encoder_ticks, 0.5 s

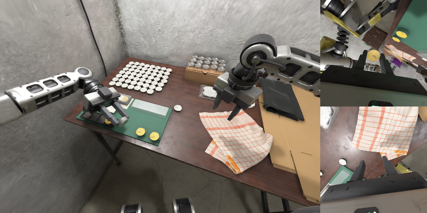R joints 63 61 -63 119 -99 99 -67, 378 -252 889, 0 0 -100, -85 -52 0, 50. L joints 67 34 -84 67 142 -98 95, 386 99 879, -70 -63 -34, 72 -60 -36, 36. Torso joints 367. Base. Head -6 49. Camera 118 -8 1237, 66 -7 -75, -10 -100 0
2768,2739,1332,3404,918,3175,1287,50,2812,2432,1095,2812,3668,935,3131,36,367,0,0,2048,1983,2603

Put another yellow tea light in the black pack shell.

2768,2739,1332,3404,918,3175,1286,50,2880,2469,1063,2864,3511,993,3145,32,367,0,0,2048,1983,2603
